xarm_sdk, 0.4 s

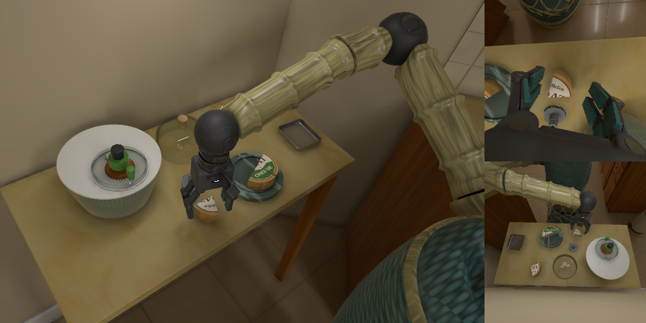R 529 191 889, 0 -1 -100, 18 98 0, 80. Camera 75 480 1621, 53 -43 -73, -50 -86 14
arm.set_servo_cartesian([528.7, 191.2, 888.8, -179.7, 0.3, 169.4])
arm.set_gripper_position(604)

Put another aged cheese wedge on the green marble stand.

arm.set_servo_cartesian([530.5, 192.1, 860.4, -179.8, 0.3, 168.9])
arm.set_gripper_position(498)
